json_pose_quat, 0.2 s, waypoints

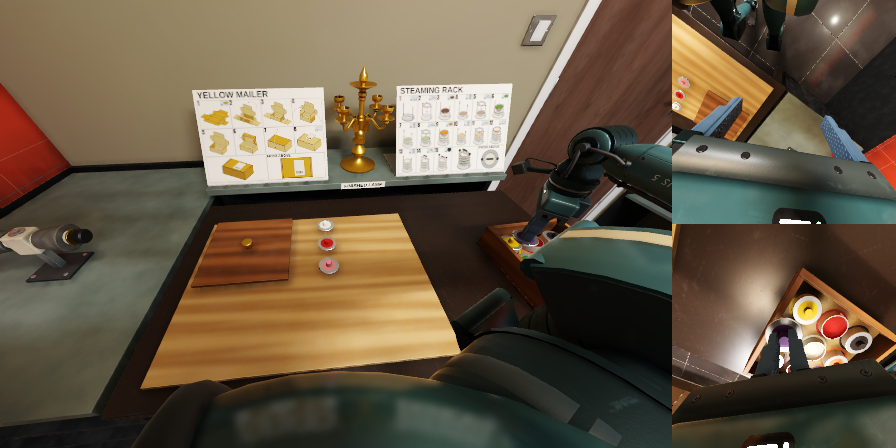R 201 -616 123, 1 0 -100, 38 -92 0, 14. L 263 235 419, 0 0 -100, 0 100 0, 110. Base. Head -30 42. Camera 102 -42 486, 64 -37 -67, -50 -87 0
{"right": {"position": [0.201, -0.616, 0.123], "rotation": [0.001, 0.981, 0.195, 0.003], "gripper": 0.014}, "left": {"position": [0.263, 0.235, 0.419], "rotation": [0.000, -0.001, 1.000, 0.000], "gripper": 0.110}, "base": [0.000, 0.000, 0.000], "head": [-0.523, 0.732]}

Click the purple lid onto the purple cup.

{"right": {"position": [0.146, -0.658, 0.123], "rotation": [0.001, 0.980, 0.197, 0.003], "gripper": 0.000}, "head": [-0.520, 0.732]}
